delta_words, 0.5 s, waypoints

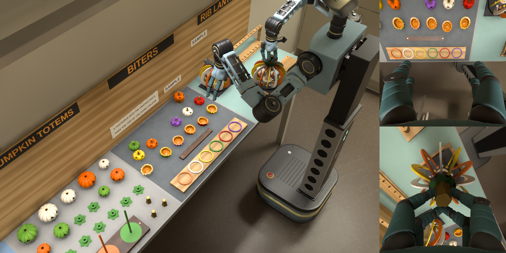R 407 1330 1653, 0 100 0, 31 -1 -95, 20, tips 18 -18 130, 19 19 130, -19 5 126, -19 -5 127. L 118 1174 1262, 0 100 0, 64 0 76, 112, tips 19 66 131, 19 -66 131, -19 -66 131, -19 66 131. Base. Camera 1514, -1 75 66, 100 2 0

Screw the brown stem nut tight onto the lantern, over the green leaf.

R right 7 away 22 cw 77 close 15t500521491i500467483m500481488r500520488 L right 0 B500500500
